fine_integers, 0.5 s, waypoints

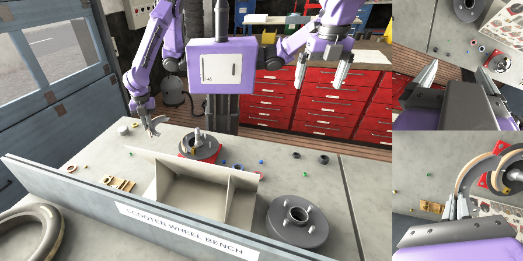R 433 -291 189, 0 0 -100, -26 97 0, 8. L 509 295 414, 0 0 -100, 0 -100 0, 94. Base. Camera 1104 50 672, -79 -16 -59, -15 99 -7
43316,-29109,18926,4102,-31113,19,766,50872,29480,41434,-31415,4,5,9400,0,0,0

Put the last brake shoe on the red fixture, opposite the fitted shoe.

43298,-21929,19987,14240,-28036,-29,40,50802,29446,41473,-31416,4,1,9400,7,0,0
